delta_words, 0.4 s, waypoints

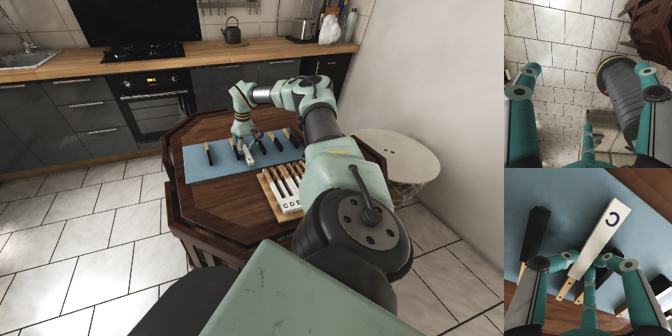R -34 518 666, 0 100 0, -95 0 -30, 18, tips 0 -24 146, 10 10 143, -10 10 144. L -490 215 80, 0 100 0, 56 0 83, 142, tips 0 82 147, 71 -41 147, -71 -41 147. Base. Head -56 43. Camera 1296, 0 68 73, 100 0 0

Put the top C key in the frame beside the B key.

R right 19 up 44 near 13 close 18t500512495i496493497m505492496 L right 0 B500500500
